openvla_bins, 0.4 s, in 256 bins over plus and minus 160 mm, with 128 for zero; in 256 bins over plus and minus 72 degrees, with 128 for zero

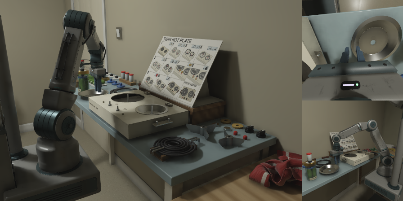R -287 -59 1393, 0 96 29, -54 -24 80, 22. Base. Camera 412, 0 -96 -29

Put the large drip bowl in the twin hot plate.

128 143 133 128 128 128 51 128 128 128
